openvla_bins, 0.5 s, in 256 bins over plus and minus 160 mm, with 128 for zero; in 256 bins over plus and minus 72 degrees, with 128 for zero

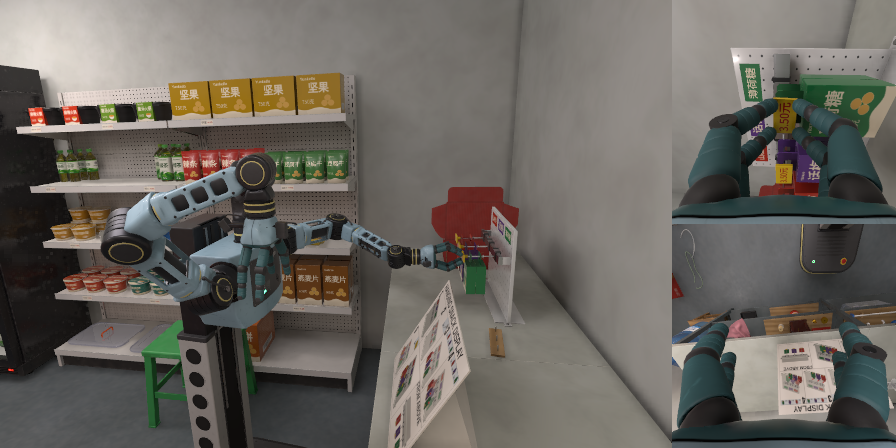R -142 114 803, 4 97 25, 28 -25 93, 112, tips 19 -66 131, 19 66 131, -19 66 131, -19 -66 131. L 439 117 1427, 98 -2 -19, 7 97 24, 14, tips 18 16 132, 19 -14 131, -19 -16 132, -19 18 132. Base. Camera 701, -4 -97 -25

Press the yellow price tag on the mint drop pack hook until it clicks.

128 128 128 128 128 128 255 128 128 128 128 128 128 128 128 128 128 128 128 127 128 128 128 128 128 28 128 125 127 128 128 128 128 129 127 128 127 127 128 128 128
